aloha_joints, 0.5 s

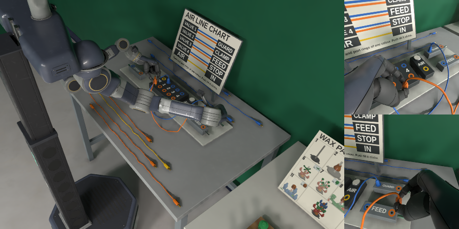R joints 3 42 63 73 13 -95 -39, 536 -347 1001, 5 57 -82, 100 -9 0, 2, tips 16 35 124, 16 59 125, 7 45 63, -10 43 56, -22 42 51. L joints -27 13 21 95 29 -71 5, 489 10 1002, -12 -57 -81, -98 19 1, 2, tips 15 -35 123, 17 -60 125, 7 -45 62, -11 -43 55, -22 -42 50. Torso joints 731. Base. Camera -221 -1030 1980, 45 56 -70, 79 -61 1
[-0.465, 0.229, 0.374, 1.661, 0.508, -1.243, 0.093, 0.02, 0.015, -0.035, 0.123, 0.017, -0.060, 0.125, 0.007, -0.045, 0.062, -0.011, -0.043, 0.055, -0.022, -0.042, 0.050, 0.045, 0.736, 1.091, 1.277, 0.225, -1.667, -0.688, 0.02, 0.016, 0.035, 0.124, 0.016, 0.059, 0.125, 0.007, 0.045, 0.063, -0.010, 0.043, 0.056, -0.022, 0.042, 0.051, 0.731, 0.000, 0.000, 0.000]

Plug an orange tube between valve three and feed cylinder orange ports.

[-0.595, 0.324, 0.406, 1.483, 0.258, -0.999, 0.405, 0.00, 0.020, -0.063, 0.111, 0.022, -0.033, 0.112, 0.007, -0.045, 0.062, -0.011, -0.044, 0.055, -0.022, -0.041, 0.051, -0.054, 0.664, 1.160, 1.267, 0.274, -1.570, -0.721, 0.00, 0.016, 0.047, 0.120, 0.018, 0.047, 0.121, 0.007, 0.045, 0.062, -0.010, 0.043, 0.056, -0.022, 0.042, 0.051, 0.731, 0.000, 0.000, 0.000]
